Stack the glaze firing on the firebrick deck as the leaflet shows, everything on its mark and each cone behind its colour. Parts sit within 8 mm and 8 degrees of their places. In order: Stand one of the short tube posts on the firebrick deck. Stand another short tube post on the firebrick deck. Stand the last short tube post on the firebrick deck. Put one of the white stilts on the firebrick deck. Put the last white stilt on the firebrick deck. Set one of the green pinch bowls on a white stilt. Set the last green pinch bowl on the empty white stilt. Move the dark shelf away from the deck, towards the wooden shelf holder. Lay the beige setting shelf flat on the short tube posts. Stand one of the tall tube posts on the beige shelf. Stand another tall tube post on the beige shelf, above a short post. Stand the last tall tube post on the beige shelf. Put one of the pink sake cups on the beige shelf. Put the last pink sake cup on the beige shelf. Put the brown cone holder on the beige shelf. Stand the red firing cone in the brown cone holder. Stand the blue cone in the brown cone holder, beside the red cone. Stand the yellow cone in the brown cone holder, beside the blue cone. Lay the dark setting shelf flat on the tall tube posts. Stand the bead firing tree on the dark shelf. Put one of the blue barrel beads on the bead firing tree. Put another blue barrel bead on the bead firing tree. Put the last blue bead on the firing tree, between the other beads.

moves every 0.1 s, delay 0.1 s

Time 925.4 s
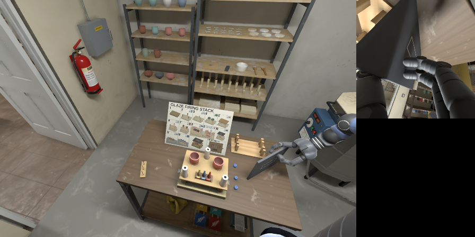C543 R636691370433575499527522406015t500447678i515484652m485484652e688557280

Rt500526498
Rt500525497i500497497m500496497
Rt500525496i500494495m500492495
Rt500525496i500491493m500489493
Rt500525495i500489491
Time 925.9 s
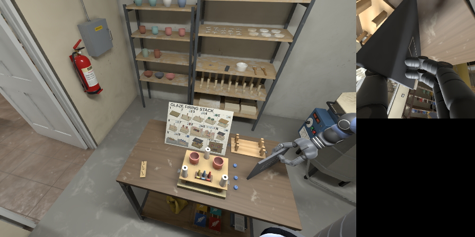C543 R636690371434575498528523407003t500463679i515488654m485488654e688557280

Rt500525495
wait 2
R496499496500501499500
R494496495501501498500
R491493494502501496500
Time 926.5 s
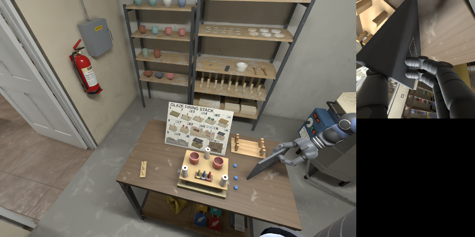C543 R636690370434575499528523407002t500463680i515488655m485488655e688557279

R489490494503500494500
R487485493504500493500e504502483
R487483493504500492500
R486483493505500491500
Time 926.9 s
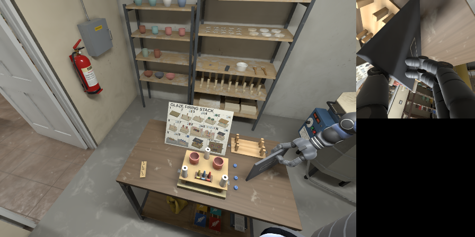C543 R632687368441581503529524407002t500464681i515488655m485488656e689557272

R487482492505499491500
R486482491505499491500
R486484492505499492500
R486486492505499492500
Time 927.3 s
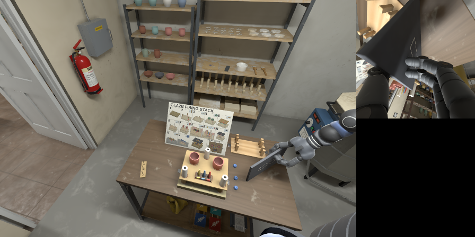C543 R626682365453588508533526409002t500464681i515488655m485488656e691557264

R485487491505499492500
R484487491505500492500
R484488490505500492500
R484489491505499492500
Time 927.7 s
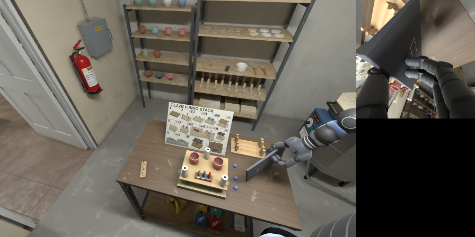C543 R620678362464592514536528411002t500464681i515488655m485488656e691556259

R483490491505499492500
R483491491505500492500e500501498
R484490491504500492500e500503499
R489485493503499495500
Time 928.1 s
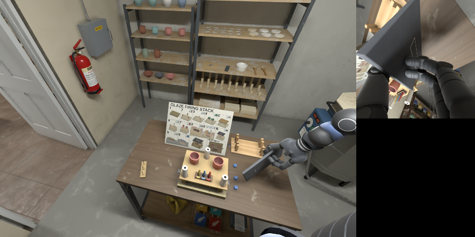C543 R614674359476595521540529413002t500464681i515488655m485488656e692555258

R495480497
R499479498
R500481498
R500486499
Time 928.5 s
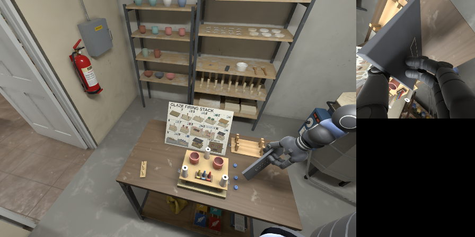C543 R612669358479595522541529414002t500464681i515488655m485488656e692556257

hold
hold
R499495498
hold
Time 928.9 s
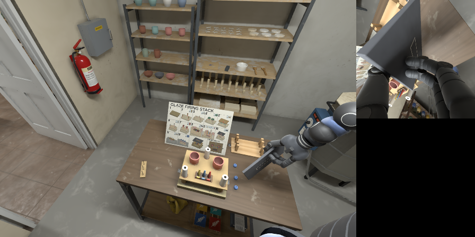C543 R613667358479595522541529414002t500464681i515488655m485488656e692555257

hold
hold
R498494498
hold
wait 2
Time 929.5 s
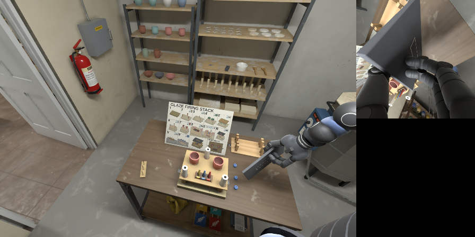C543 R612667358479595522541529414002t500464681i515488655m485488656e692555257

R499488499501501501500
R498481501
R494476507499504499500
R489476515497507498500
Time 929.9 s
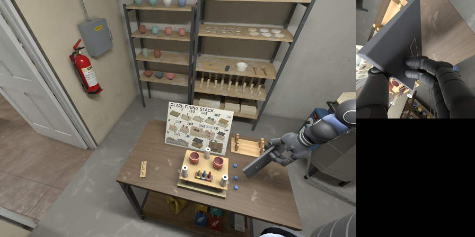C543 R612663359479595522540529413002t500464681i515488655m485488656e692555256

R483478524495509498500
R480482530494511498500
R478485533493512498500
R479488532493512498500
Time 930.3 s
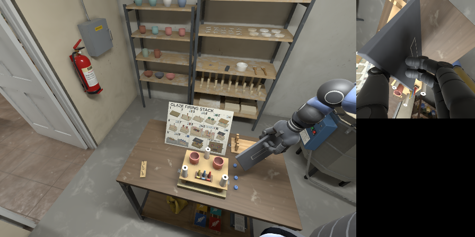C543 R606657369485598516528519406002t500464681i515488655m485488656e689554275

R479489530493512499500
R480489529493512499500
R479489528492512499500i500493493m500493491
R478489527491512499500t500525494i500490490m500490490
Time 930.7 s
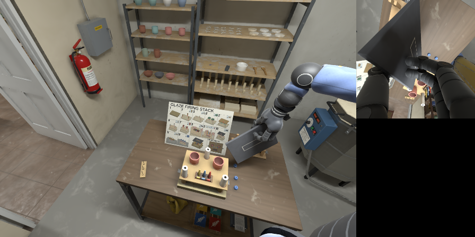C543 R598654383489599506510507401002t500464681i515488655m485488656e682553299

R479488524491511500500i500488487m500488487
R479487522490511500500
R480486519490511500500t500525494m500488487
R480485517489510501500t500526494i500488488m500488487
